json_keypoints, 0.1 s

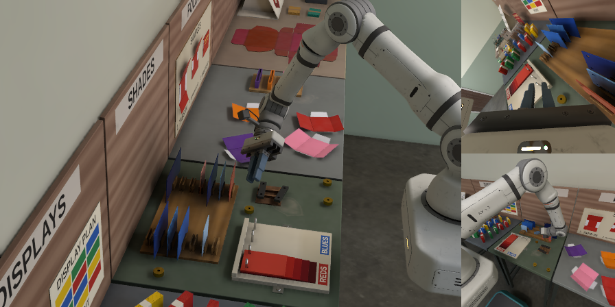R 543 -129 113, 10 88 -47, 73 -39 -57, 14. Base. Camera 413 1366 1067, 11 -85 -51, -99 -16 5
{"arm": {"points": [530.6, -234.5, 170.1, 530.3, -122.9, 123.1, 554.8, -136.0, 103.9]}, "base": [0.0, 0.0, 0.000]}

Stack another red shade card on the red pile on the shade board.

{"arm": {"points": [554.2, -260.7, 180.7, 547.5, -153.7, 124.3, 575.3, -165.3, 109.0]}, "base": [0.1, 0.0, 0.000]}
